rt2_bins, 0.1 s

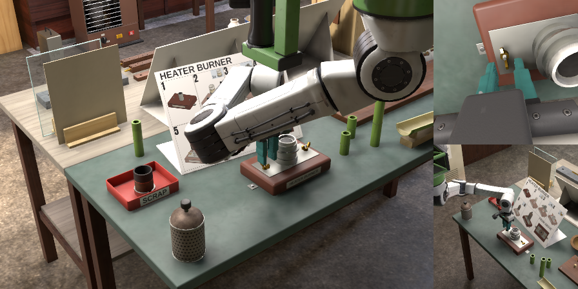R 742 -84 85, -1 0 -100, 1 -100 0, 26. Base. Camera -251 776 911, 70 -49 -51, -59 -81 -3

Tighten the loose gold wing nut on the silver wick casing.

0 131 129 126 128 126 137 184 128 128 128
